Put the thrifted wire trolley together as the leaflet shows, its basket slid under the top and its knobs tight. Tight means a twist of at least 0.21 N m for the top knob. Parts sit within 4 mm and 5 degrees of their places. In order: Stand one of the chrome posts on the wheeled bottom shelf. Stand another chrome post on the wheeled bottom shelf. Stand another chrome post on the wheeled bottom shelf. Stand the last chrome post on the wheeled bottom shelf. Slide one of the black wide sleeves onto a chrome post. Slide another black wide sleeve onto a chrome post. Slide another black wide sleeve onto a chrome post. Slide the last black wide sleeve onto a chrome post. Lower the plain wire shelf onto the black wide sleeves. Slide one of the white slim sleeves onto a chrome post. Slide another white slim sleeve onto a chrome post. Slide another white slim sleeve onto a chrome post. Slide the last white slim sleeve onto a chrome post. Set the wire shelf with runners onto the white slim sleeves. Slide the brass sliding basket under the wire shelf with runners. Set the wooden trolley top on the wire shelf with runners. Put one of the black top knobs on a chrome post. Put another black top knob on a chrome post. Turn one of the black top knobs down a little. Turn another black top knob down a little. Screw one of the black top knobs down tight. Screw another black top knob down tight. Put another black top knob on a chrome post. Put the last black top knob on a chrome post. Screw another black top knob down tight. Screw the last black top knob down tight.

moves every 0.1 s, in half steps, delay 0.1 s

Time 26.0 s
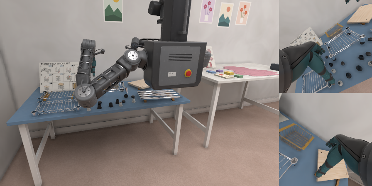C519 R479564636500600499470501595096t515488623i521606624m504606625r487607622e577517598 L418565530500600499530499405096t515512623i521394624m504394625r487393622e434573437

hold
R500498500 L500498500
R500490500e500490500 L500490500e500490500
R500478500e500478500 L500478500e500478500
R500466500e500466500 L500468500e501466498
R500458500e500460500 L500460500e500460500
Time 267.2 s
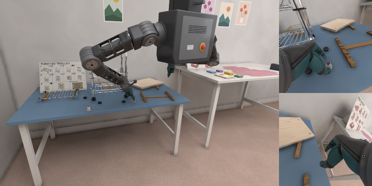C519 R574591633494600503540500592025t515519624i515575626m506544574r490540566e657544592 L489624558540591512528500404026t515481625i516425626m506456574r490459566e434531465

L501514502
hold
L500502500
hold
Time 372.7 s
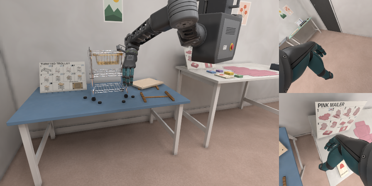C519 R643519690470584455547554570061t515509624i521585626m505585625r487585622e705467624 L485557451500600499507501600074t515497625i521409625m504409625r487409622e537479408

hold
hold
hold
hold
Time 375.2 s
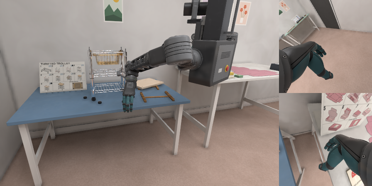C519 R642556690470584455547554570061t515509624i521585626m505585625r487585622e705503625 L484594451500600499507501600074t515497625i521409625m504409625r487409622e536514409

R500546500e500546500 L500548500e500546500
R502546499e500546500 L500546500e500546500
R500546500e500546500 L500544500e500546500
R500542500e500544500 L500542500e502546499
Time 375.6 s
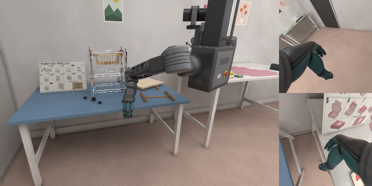C519 R642565690470584455547554570061t515509624i521585626m505585625r487585622e705512624 L484603451500600499507501600074t515497625i521409625m504409625r487409622e536523409

R500538500e500542500 L500538500e502546499
R500528500e497536499 L500530500e504540499
R500518500 L500518500e504526499
hold
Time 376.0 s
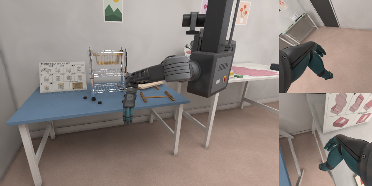C519 R642572690470584455547554570061t515509624i521585626m505585625r487585622e705521624 L484611451500600500507501600074t515497625i521409625m504409625r487409622e537532408

hold
hold
hold
hold
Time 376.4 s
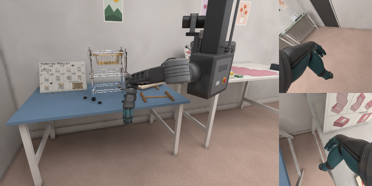C519 R642573690470584455547554570061t515509624i521585626m505585625r487585622e705522624 L484612451500600499507501600074t515497625i521409625m504409625r487409622e537533408

E503499
E519495
E545489
E578482
E610475
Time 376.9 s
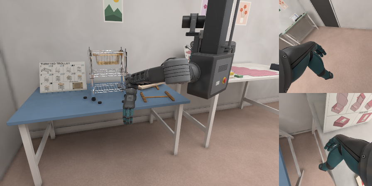C519 R642573690470584455547554570061t515509624i521585626m505585625r487585622e705522624 L484612451500600499507501600074t515497625i521409625m504409625r487409622e537533408

E637469
E658464
E670462
E673461
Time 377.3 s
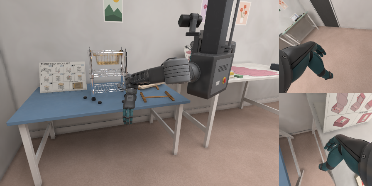C519 R642573690470584455547554570061t515509624i521585626m505585625r487585622e705522624 L484612451500600499507501600074t515497625i521409625m504409625r487409622e537533408

E666463
E651466
E628471
E598478
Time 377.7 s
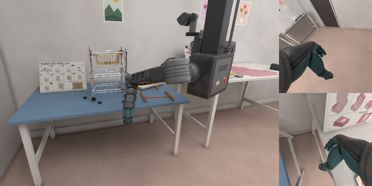C519 R642573690470584455547554570061t515509624i521585626m505585625r487585622e705522624 L484612451500600499507501600074t515497625i521409625m504409625r487409622e537534408

E564485
hold
hold
hold
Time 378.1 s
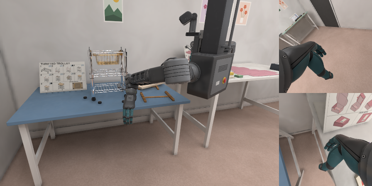C519 R642573690470584455547554570061t515509624i521585626m505585625r487585622e705522624 L484612451500600499507501600074t515497625i521409625m504409625r487409622e537534408

hold
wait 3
Lt500501500i500499500m500503500
Lt500505500i498495500m500519494r500511498
Lt500510500i496490500m501538478r501534488
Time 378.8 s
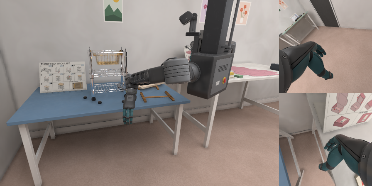C519 R642573690470584455547554570061t515509624i521585626m505585625r487585622e705522624 L484612451500600499507501600073t515498625i521408625m504411625r487409622e537534408

Lt500513499i495488499m502541460r502548464
Lt500510498i496491498m502527458r502538451
hold
Lr501503482
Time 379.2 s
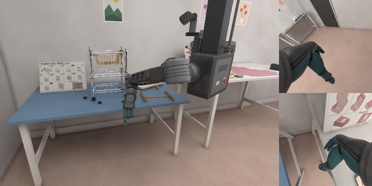C519 R642573690470584455547554570061t515509624i521585626m505585625r487585622e705522624 L484612451500600499507501600070t515511623i516396624m506455582r489460579e537534408

Lm500500496r501501494
Lm500500498r500499496
hold
Rt500499500i499502500m499498499 Lr500499498
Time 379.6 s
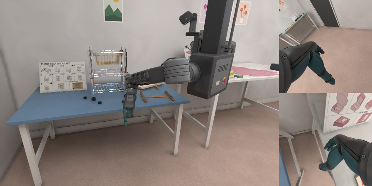C519 R642573690470584455547554570061t515509624i521585626m505585625r487585622e705522624 L484612451500600499507501600071t515512623i515397625m506456575r490460567e537534408

Rt500494501i498508501m500484493r500490497
Rt500486501i496515500m501465475r501471486
Rt500482499i495516498m502464458r502458463
Rt500485498i496512497m499478462r502469454
